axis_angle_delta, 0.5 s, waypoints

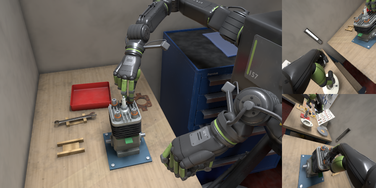R 438 -225 203, 14 17 -98, 62 75 22, 3, tips 14 38 124, 24 56 125, 5 56 125, -10 41 57, -21 41 52. L 434 135 233, 0 0 -100, -92 39 0, 18, tips 17 -23 106, 17 -70 108, 6 -44 74, -10 -40 66, -21 -39 60. Base. Camera 666 440 706, -31 -76 -57, -93 38 0

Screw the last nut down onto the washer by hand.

right position: 0.1 0.0 0.0; rotation: -0.03 0.03 -1.00 26.2; gripper: 0.0; thumb: 0.5 1.5 -0.6; index: -0.2 -1.0 -0.4; middle: 0.0 -0.7 -0.3; ring: -0.1 0.3 -0.2; little: 0.0 0.1 -0.1
left position: 0.1 0.0 0.0; rotation: -0.91 -0.40 0.06 0.1; gripper: 1.8; thumb: 0.0 0.1 0.0; index: 0.0 0.0 0.0; middle: 0.0 0.0 0.0; ring: 0.0 0.0 0.0; little: 0.0 0.0 0.0
base: 0.0 0.0 0.0
